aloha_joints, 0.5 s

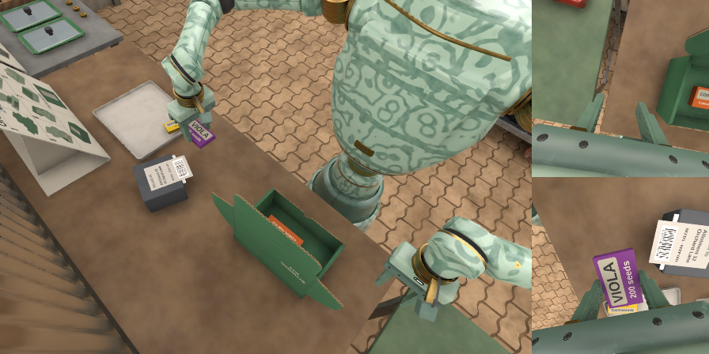R joints 64 67 -66 107 112 -108 -17, 428 -365 138, 0 -1 -100, 100 -1 0, 54. L joints 60 55 -62 122 103 -116 99, 423 247 153, 17 1 -99, 0 -100 -1, 50. Torso joints 385. Base. Camera 712 98 773, -42 -31 -85, -68 73 7
[1.046, 0.954, -1.074, 2.130, 1.792, -2.031, 1.725, 0.45, 1.111, 1.162, -1.147, 1.864, 1.953, -1.893, -0.291, 0.49, 0.385, 0.000, 0.000, 0.000]

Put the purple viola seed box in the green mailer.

[1.045, 0.955, -1.074, 2.130, 1.791, -2.029, 1.724, 0.45, 1.251, 0.805, -1.285, 1.902, 1.982, -2.028, 0.137, 0.47, 0.385, 0.000, 0.000, 0.000]
